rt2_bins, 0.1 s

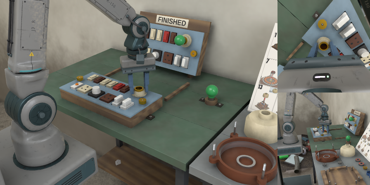R 408 -105 67, 0 0 -100, -78 63 0, 40. Camera -325 -735 565, 67 58 -47, 64 -77 -4

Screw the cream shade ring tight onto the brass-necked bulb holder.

0 128 128 128 128 128 122 189
